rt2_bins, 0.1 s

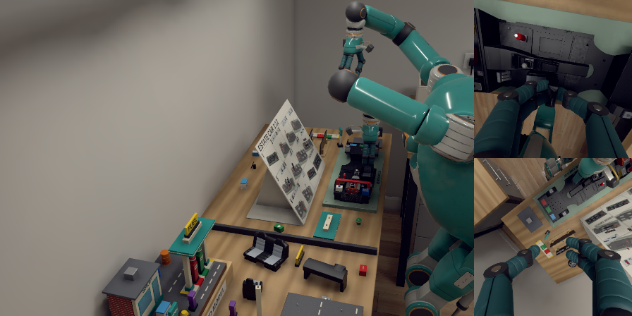R 386 -292 1129, 0 -1 -100, 51 86 -1, 40, tips 0 -29 145, 12 28 147, -12 28 147. L 298 -102 873, 0 5 -100, 10 -99 -5, 6, tips 0 11 144, 12 -13 146, -12 -12 145. Base. Camera 220 1468 1688, 31 -84 -46, -95 -32 -6

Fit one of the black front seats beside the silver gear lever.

0 128 128 128 128 128 128 175 128 128 128 128 128 128 128 128 128 128 128 129 128 128 128 255 128 136 132 128 121 130 128 122 130 128 128 128
